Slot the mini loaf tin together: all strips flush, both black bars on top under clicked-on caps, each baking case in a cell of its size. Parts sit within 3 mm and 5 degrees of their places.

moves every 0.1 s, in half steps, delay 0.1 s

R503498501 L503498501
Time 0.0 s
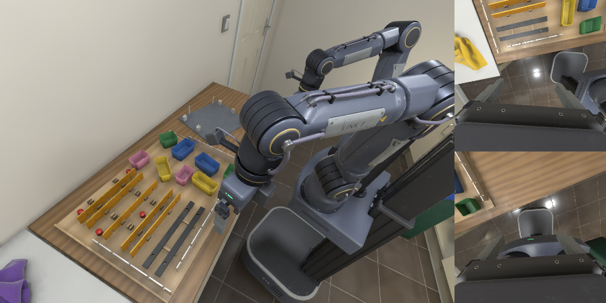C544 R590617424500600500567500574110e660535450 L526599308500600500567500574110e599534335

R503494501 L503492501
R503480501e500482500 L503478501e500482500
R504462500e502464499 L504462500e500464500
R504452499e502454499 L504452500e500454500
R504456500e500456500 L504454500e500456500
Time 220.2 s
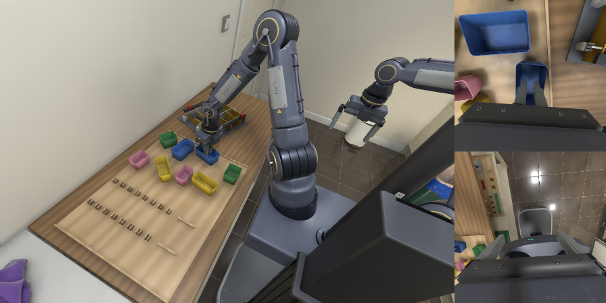C544 R629605396500600500590500457110e674524336 L508663412500600500564500577013e542536398

hold
hold
L499490498
L499476498
L501452497
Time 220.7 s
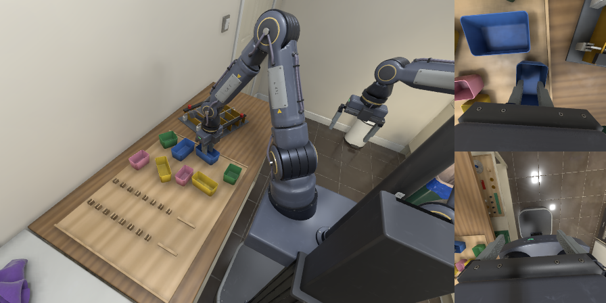C544 R629605396500600500590500457110e674524336 L507662412500600500564500577028e542535398

L502422499
L503414518
L504428550
L506456583500502500500
L507480604
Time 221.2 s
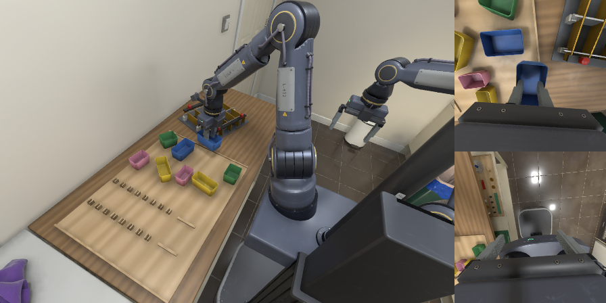C544 R629605396500600500590500457110e674524336 L508645419500600500564500577028e547528385

L508496612500502500500
L506502613500504500500
L507500610
L506500609e521546573
L507500610503502501500
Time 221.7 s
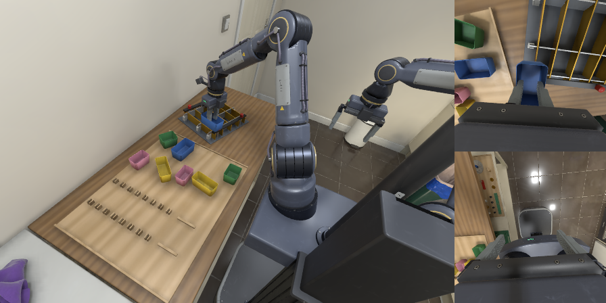C544 R629605396500600500590500457110e674524336 L509644452500600499566501575028e552538407

L508500612
L507500610502502499500
L507500610502502499500
L506500609
L506500607503504501500
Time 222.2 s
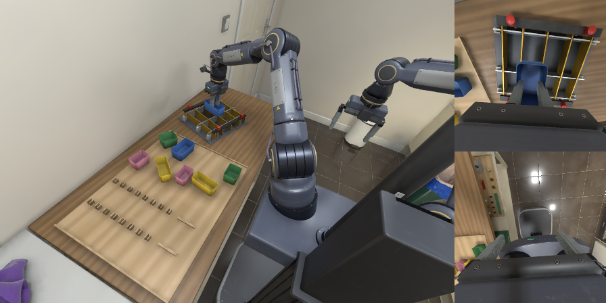C544 R629605396500600500590500457110e674524336 L511645482500600500567500574028e553555424

L504498584
L503498559
L503496531
L502496512
L501496502500500500500
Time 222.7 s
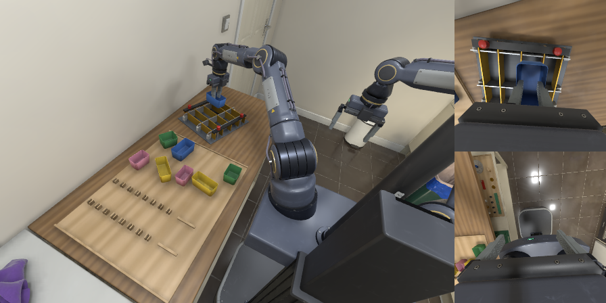C544 R629605396500600500590500457110e674524336 L512645496500600500568500573028e551566431

hold
hold
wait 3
L500496496
hold
hold
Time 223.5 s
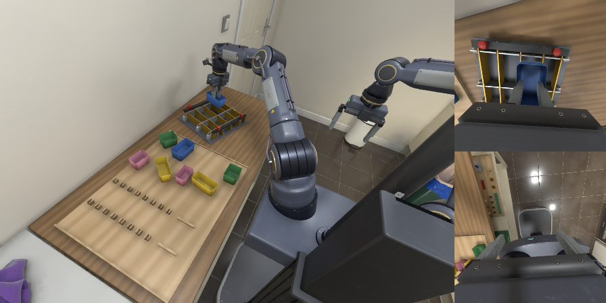C544 R629605396500600500590500457110e674524336 L512645496500600500568500573028e551567431

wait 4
L501510497
L500524500
L500536500
L500536500
L500528496
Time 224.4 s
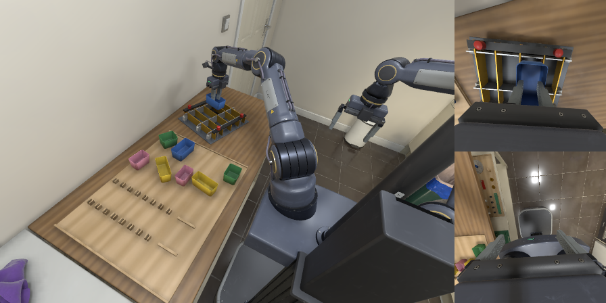C544 R629605396500600500590500457110e674524336 L511651496500600500568500573028e550570432

L500516496
L501516497
L501522497
L501532497
L501538497
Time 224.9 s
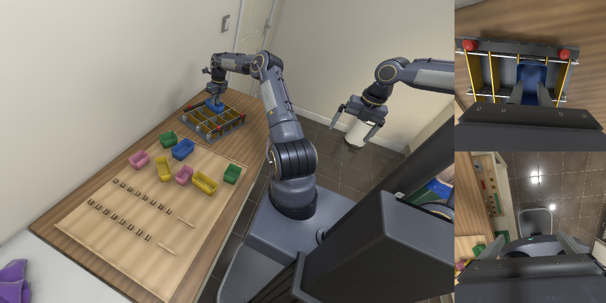C544 R629605396500600500590500457110e674524336 L511657496500600500568500573028e550572433

L501534497
L501522497
L499508498
hold
hold
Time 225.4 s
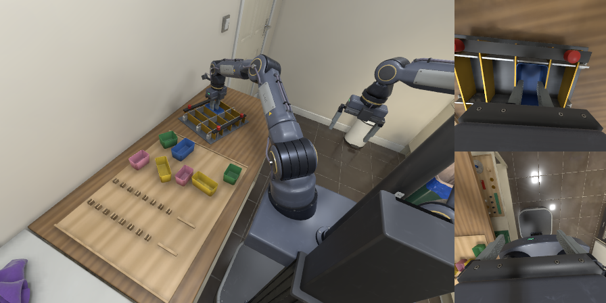C544 R629605396500600500590500457110e674524336 L511664496500600500568500573028e550576434

hold
L501498497500500500492
hold
L501498497500500500492
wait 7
L501490497
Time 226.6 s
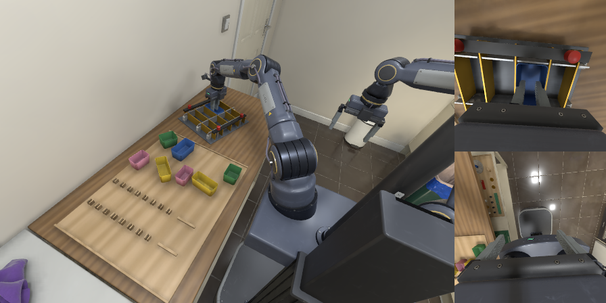C544 R629605396500600500590500457110e674524336 L511664496500600500568500573020e550576434

L501476497
L500450496500496500500
L496422491500492500500
L488420468500484500500e511446477
L473442433501474502500e510432469
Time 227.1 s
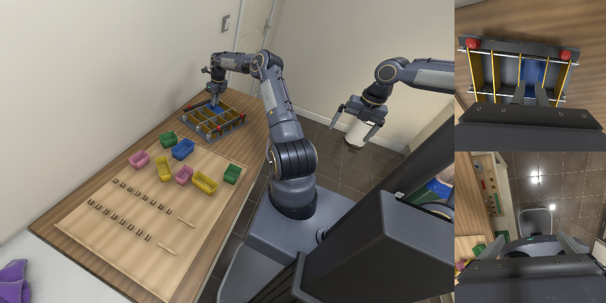C544 R629605396500600500590500457110e674524336 L511653495500600500566500576020e550571432

L460468404500468500536e502430461
L454486393500468500500
L451496392500470500500
L454498393500472500500
L454498393500470500500
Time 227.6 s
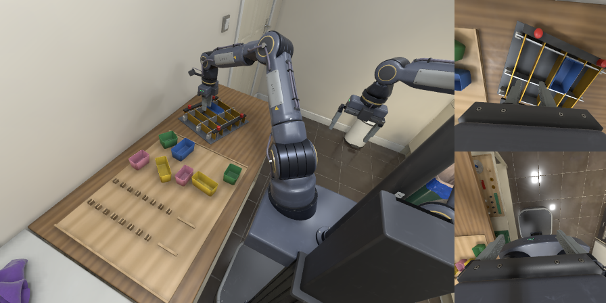C544 R629605396500600500590500457110e674524336 L500647471500600500543500590042e550554422

L452498390500470500500
L454498393500470500500
L451498392498470501500
L453498392498470501500
L453498392500470500500e479486474
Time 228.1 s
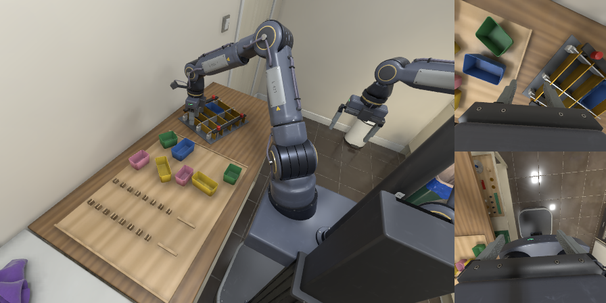C544 R629605396500600500590500457110e674524336 L486647440500600500514500599056e543544410

L453496392500470500500
L453498392500470500500
L454498393500472500500
L453498392500472500500
L451498392500470500500
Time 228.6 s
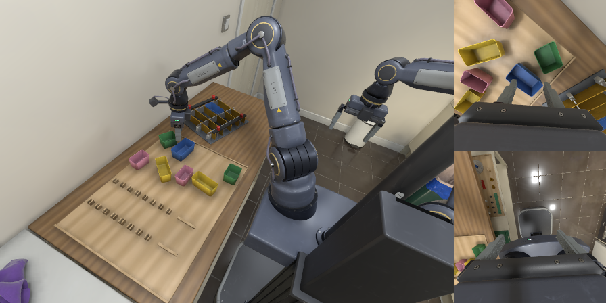C544 R629605396500600500590500457110e674524336 L474647412500600501487499599056e536542403

L454498393498470501500
L455498397498472501500
L456498399500472500500
L463498413500476500500
L476498441500484500500
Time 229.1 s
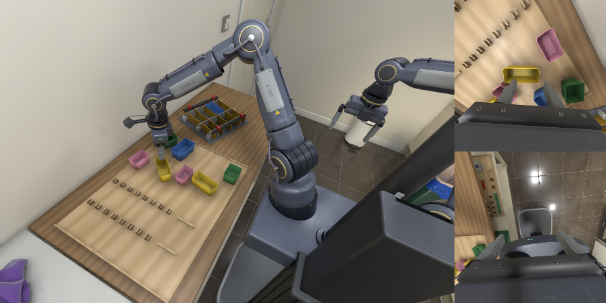C544 R629605396500600500590500457110e674524336 L463647388500600500464500593056e528544400

L486498469500492500500
L495498487
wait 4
L502500499
hold
L504500499
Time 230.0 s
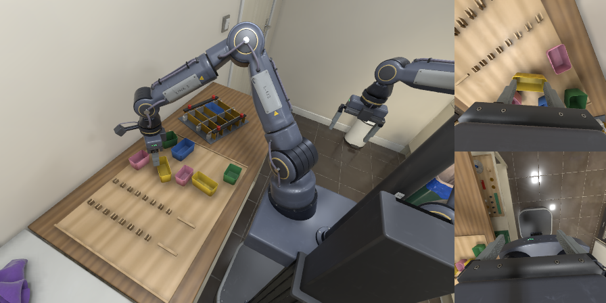C544 R629605396500600500590500457110e674524336 L460647382500600500459500591056e524546399

hold
hold
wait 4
L504506500
L512518504500498500500
L522534509
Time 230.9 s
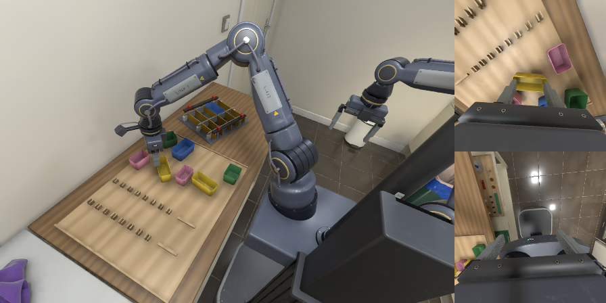C544 R629605396500600500590500457110e674524336 L461648383500600500459500591056e524546399

L530548512501498502500
L524554508501498502500e495522521
L514550503500498500500e487528522
L506538500
L502526499
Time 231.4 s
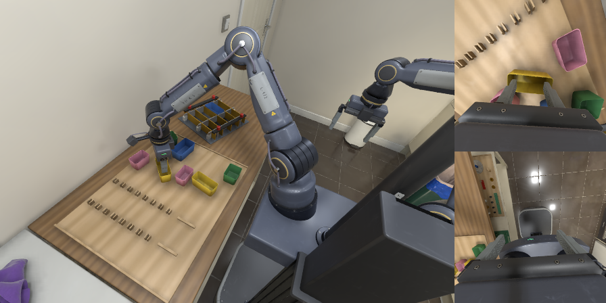C544 R629605396500600500590500457110e674524336 L466660385500600500458500591056e523550403

L501514497
hold
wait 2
L501498497500500500517
hold
hold
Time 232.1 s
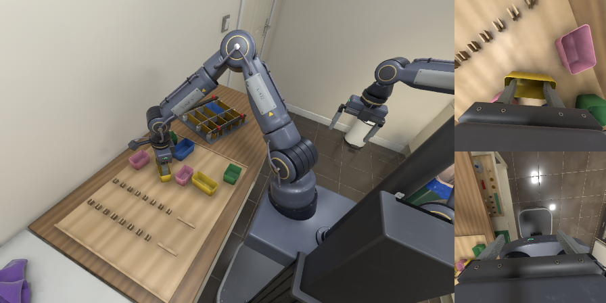C544 R629605396500600500590500457110e674524336 L466664385500600500458500591056e521552404

hold
hold
hold
L502490499
L502476499
L501450497
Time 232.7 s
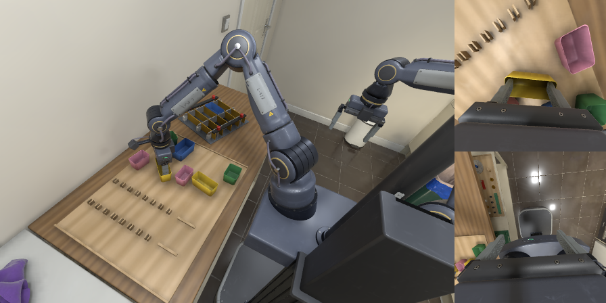C544 R629605396500600500590500457110e674524336 L466663385500600500458500591071e522552404

L501420497
L508414516500498500500
L525430548500492500500
L538458578500490500500
L547482596500490500500
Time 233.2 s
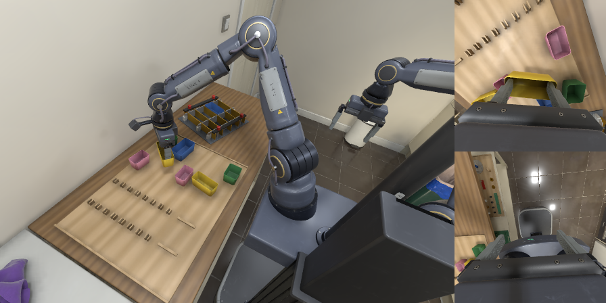C544 R629605396500600500590500457110e674524336 L469645392500600500454500589071e531542400

L548496600500492500500
L549500603500492500500
L549500603500490500500e544508537
L549500603502490499500e543514540
L550500605502492499500
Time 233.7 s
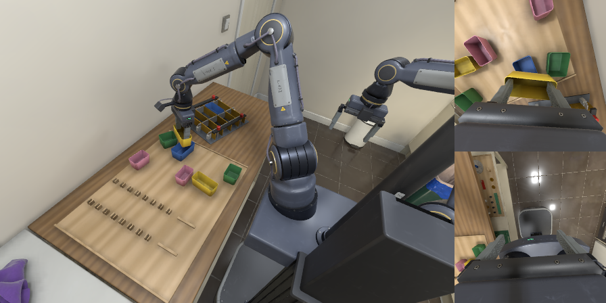C544 R629605396500600500590500457110e674524336 L482644419500600499447500585071e543540405

L549500601500492500500
L549500601500490500500
L549500601502490499500
L551500603502492499500
L549500601502492499500
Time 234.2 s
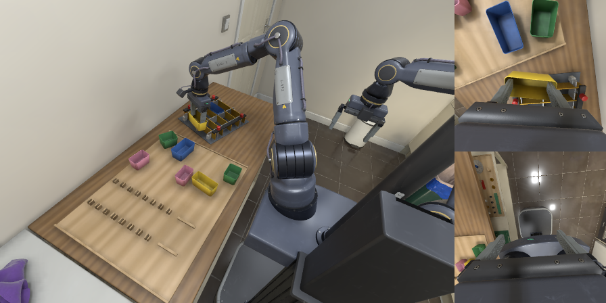C544 R629605396500600500590500457110e674524336 L496645450500600500440500580071e555547417

L548498600500492500500
L549498601500492500500
L549500601503490501500
L549500601503490501500
L548498600502492499500e515558539
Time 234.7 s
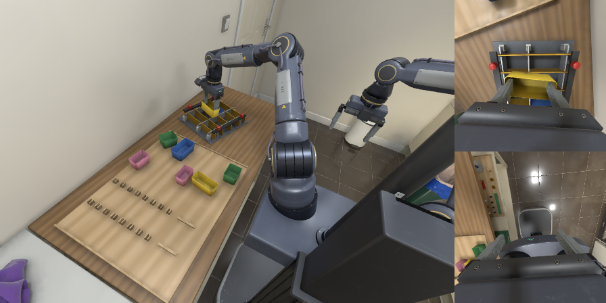C544 R629605396500600500590500457110e674524336 L507645475500600500434500575071e561555425

L549498601502492499500
L547500598500492500500
L544500595500492500500
L536500578502492499500
L526498552
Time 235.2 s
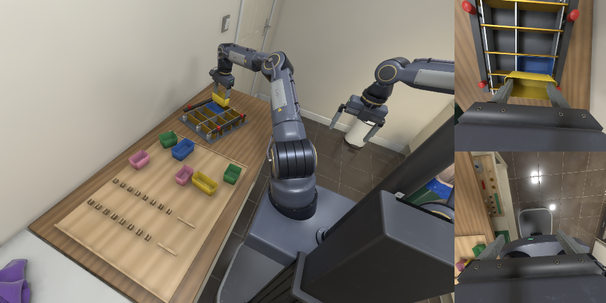C544 R629605396500600500590500457110e674524336 L519646501500600499428501570071e561572435

L517496528
L505496509
hold
hold
hold
hold
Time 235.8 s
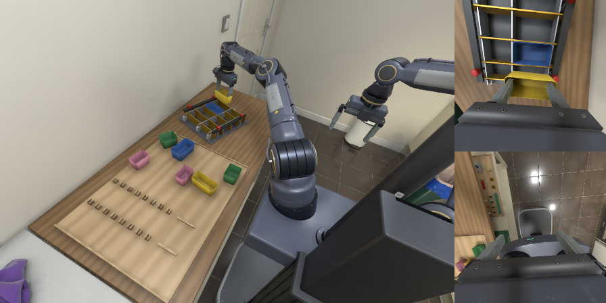C544 R629605396500600500590500457110e674524336 L521646507500600500427500569071e558579437

hold
L501496497
hold
L499496496
hold
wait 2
